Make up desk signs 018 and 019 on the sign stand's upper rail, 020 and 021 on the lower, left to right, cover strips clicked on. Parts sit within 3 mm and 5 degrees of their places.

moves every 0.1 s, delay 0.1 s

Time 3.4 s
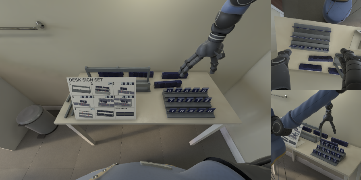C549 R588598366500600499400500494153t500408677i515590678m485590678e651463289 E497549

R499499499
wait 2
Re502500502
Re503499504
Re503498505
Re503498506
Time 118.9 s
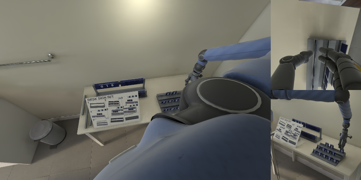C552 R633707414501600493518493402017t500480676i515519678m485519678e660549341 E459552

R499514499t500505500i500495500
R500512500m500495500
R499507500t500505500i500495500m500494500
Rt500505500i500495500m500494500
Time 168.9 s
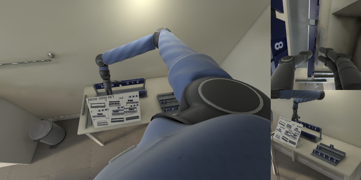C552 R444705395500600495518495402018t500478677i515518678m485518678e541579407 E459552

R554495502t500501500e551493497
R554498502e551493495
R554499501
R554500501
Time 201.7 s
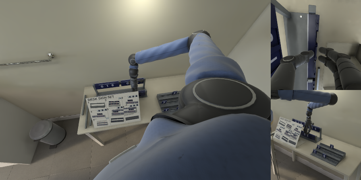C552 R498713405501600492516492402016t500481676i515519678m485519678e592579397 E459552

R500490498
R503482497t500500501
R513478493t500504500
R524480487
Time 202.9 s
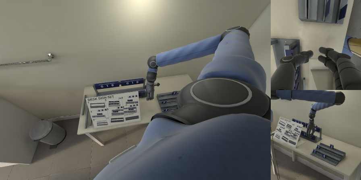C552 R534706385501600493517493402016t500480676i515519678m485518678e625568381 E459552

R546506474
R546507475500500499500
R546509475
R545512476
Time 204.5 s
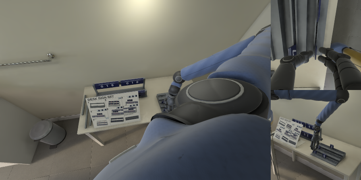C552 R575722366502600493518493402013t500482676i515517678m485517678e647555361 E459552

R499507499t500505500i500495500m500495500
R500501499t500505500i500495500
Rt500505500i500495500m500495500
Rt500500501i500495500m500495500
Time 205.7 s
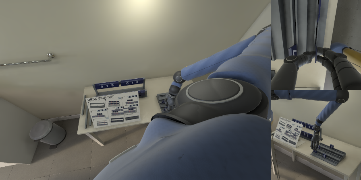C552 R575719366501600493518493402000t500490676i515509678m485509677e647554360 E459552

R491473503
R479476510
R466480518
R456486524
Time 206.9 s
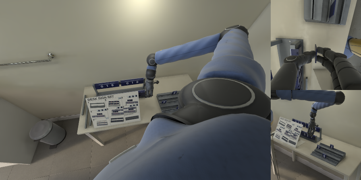C552 R528704393501600493517493402000t500490676i515509678m485509677e623567382 E459552

R458495524
R467495519
R478496512
R489497504
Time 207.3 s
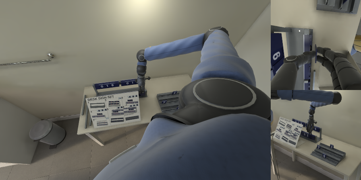C552 R512703403501600492517492402000t500490676i515509678m485509677e609572391 E459552

R497498500
hold
hold
R500499502
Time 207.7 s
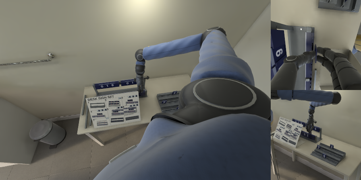C552 R511702404501600493517493402000t500490676i515509678m485509677e606573392 E459552

R500500505501500500500
R500502505
R500503504501501500500
R500503502
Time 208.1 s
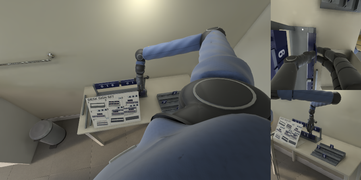C552 R511703406501600494517494402000t500490676i515509678m485509677e606573392 E459552

R500502500
R500501499
R500501499
R500502499
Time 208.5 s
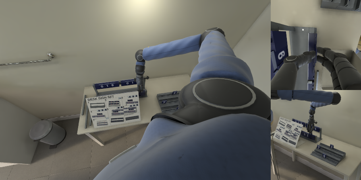C552 R511705407501600494516494402000t500490676i515509678m485509677e605573392 E459552

R500503499
hold
hold
R500498498
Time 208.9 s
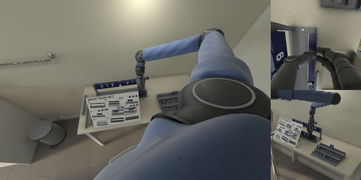C552 R511706407501600494516494402000t500490676i515509678m485509677e605574392 E459552

hold
hold
hold
R500505499e498500501
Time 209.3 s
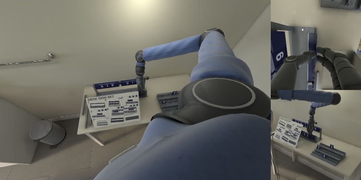C552 R511706407501600494516494402000t500490676i515509678m485509677e605574392 E459552

R500512499t500524487i500481491m500481491e495503502
R500515499t500509496i500493497m500493497
R500513498t500499500i500501500m500501500
R500506498t500498500i500502500m500502500
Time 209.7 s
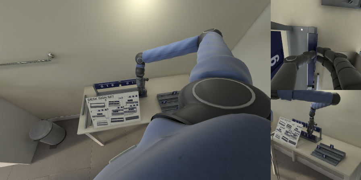C552 R511712407501600494516494402000t500489676i515510678m485510677e604575393 E459552

R500501498t500497500i500503500m500503500
Rt500496500i500504500m500504500
Rt500493500i500507500m500507500
Rt500492501m500505500
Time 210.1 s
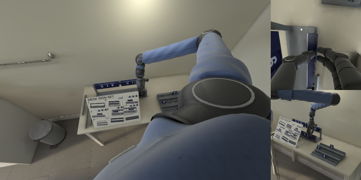C552 R511713407501600494516494402006t500486676i515514678m485514678e603576393 E459552

Rt500492501i500504500
R499497499t500490501i500504500m500504500
R499490499t500489501i500504500m500505500
R496481498t500494500
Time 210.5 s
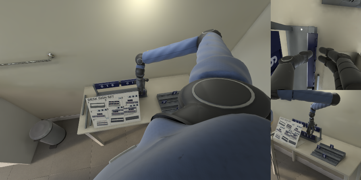C552 R511712407501600494516494402021t500476676i515520678m485519678e603576393 E459552

R485478497500499500500t500501500
R472481496500497500500
R460486495500493500500
R452490494500490500500t500502500
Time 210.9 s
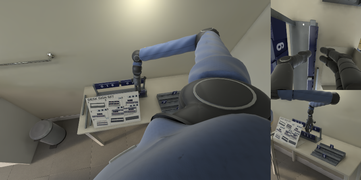C552 R502705406500600494520494402026t500475676i515522678m485523678e600575395 E459552

R448492494500487500500e454506517
R446494493501484501500e452504516
R446496493501483501500
R446497492501482501500
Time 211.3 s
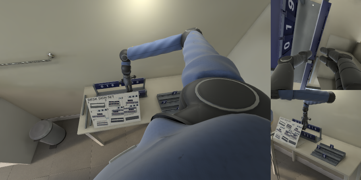C552 R480703404501600494540495408024t500476676i515522678m485523678e582577401 E459552

R446498493501481501500
R445498493501480501500
R445498493502480501500
R445498492502479501500
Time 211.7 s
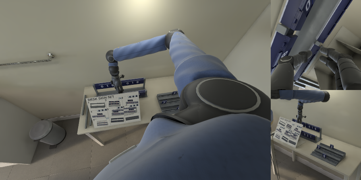C552 R457702401501600495564496423024t500476676i515522678m485523678e560580406 E459552

R446499492501479501500e445500503
R446499492501479500500
R445498493502479501500
R445500493502479501500
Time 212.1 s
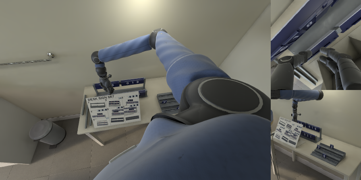C552 R436702399502600496583497444024t500476676i515522678m485523678e536580407 E459552

R446501493501479501500
R445501493501479501500
R446503493501480501500
R446506493502481500500
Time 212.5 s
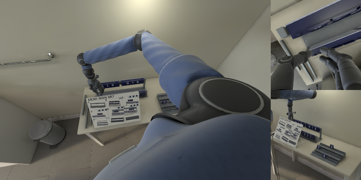C552 R410704396502600498597498476024t500476676i515522678m485523678e513581404 E459552

R448512493502482500500
R449517493501483501500
R454525494501484501500
R458531495501486501500
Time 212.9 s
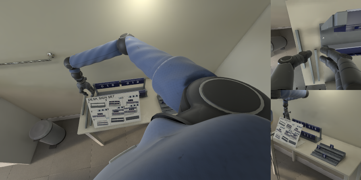C552 R388710394502600499600498503024t500476676i515522678m485523678e489583396 E459552

R463534496502491501500
R468533497502494501500
R477526497
R485518497
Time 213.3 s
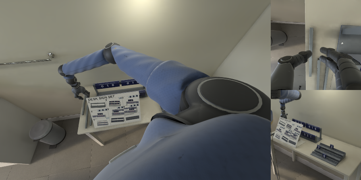C552 R373725393503600499599498517024t500476676i515522678m485523678e470590384 E459552

R493508499
hold
hold
hold
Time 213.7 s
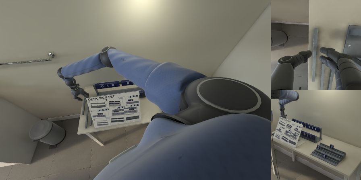C552 R370728393502600500599498516024t500476676i515522678m485523678e465593379 E459552

hold
hold
R501499498
hold
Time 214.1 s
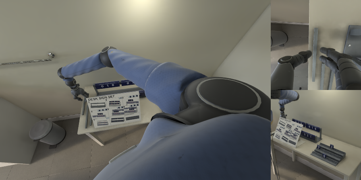C552 R370728393502600500599498516024t500476676i515522678m485523678e465593379 E459552

hold
hold
R498503499500499500500
R496507500
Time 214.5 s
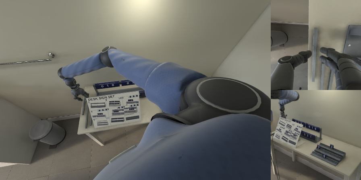C552 R370728393502600500599498516024t500476676i515522678m485523678e465593380 E459552

R497510499500499500500
R499511498t500504500i500496500m500497500
R501511499t500505500i500495500m500496500
R501509499i500495500
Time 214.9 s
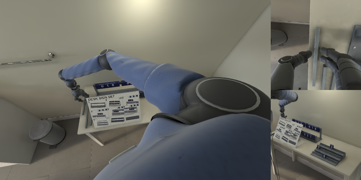C552 R369734393502600500598498518021t500478676i515521678m485522678e463596377 E459552

Rt500505500i500495500m500496500
Rt500504500i500495500m500496500
R501501499t500504500i500495500m500496500
Rt500499500i500499500m500496500
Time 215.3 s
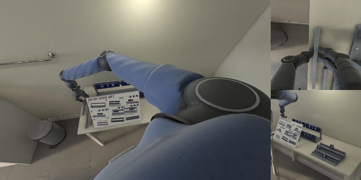C552 R369735393501600500598499518012t500483677i515516678m485517678e462597376 E459552

Rt500499500m500496500
Rt500506498i500494498m500496499
Rt500520492i500485494m500487495
Rt500531484i500476489m500479490
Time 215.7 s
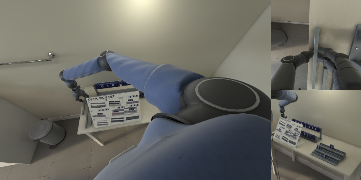C552 R369735393501600500598499518010t500483676i515515678m485515678e462598376 E459552

R501499499t500533481i500473487m500475487
R501491498
R503481498t500531482
R509470496500503500500i500472487
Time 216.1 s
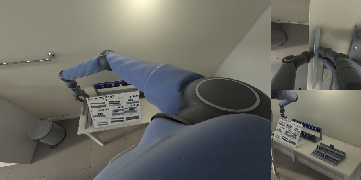C552 R369733393502600500598498517006t500486675i515514678m485514678e463597376 E459552

R517466494500507499500t500531483
R522466492499512500500
R526468490499518500500
R531468491498524499500e533491520
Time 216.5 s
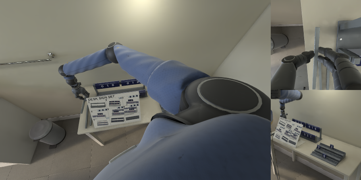C552 R377720391501600500600499504006t500486675i515514678m485514678e473590386 E459552

R535470491498528499500
R537473492498530499500e536490519
R539478494498531499500e535487518
R540482496498532499500e535490516
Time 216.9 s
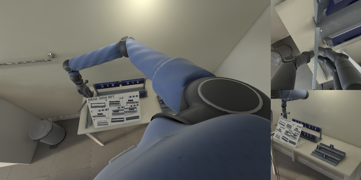C552 R391709388501600499593499464006t500486675i515514678m485514678e489586395 E459552

R542488498498532498500e536487515
R544492500497532498500e537492513
R545493501498531498500e543499511
R548497502498531498500e548505509
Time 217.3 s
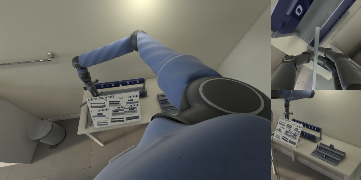C552 R409704388501600496566497425006t500486675i515514678m485514678e506581402 E459552

R548499503498529499500
R545502504498525499500
R541504504498520499500
R539507504499515498500
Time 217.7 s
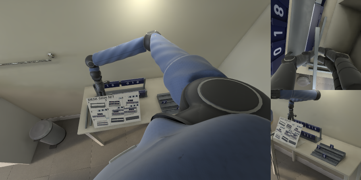C552 R429704389500600494532495405006t500486675i515514678m485514678e527583406 E459552

R537508505499510499500
R530508504499506499500
R521506503500503499500
R509502501
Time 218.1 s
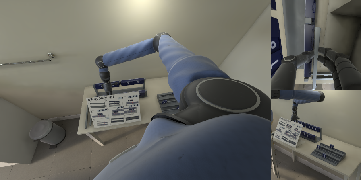C552 R443708391500600493518493402006t500486675i515514678m485514678e542585406 E459552

Rt500530483i500472486m500474487
R500499498500500500500
hold
R500498500
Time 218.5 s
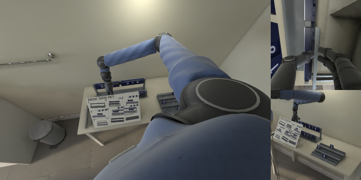C552 R445709392501600493518493402006t500486675i515514678m485514678e544585406 E459552

R500499503500501500500
R499500506
R499502506500501499500
R499503505
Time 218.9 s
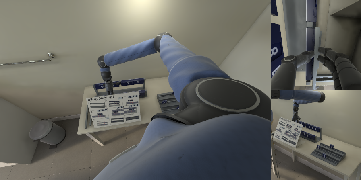C552 R444709394501600493517493402006t500486675i515514678m485514678e544585406 E459552

R499503502501501500500
R500502500
R501501499
R501502499
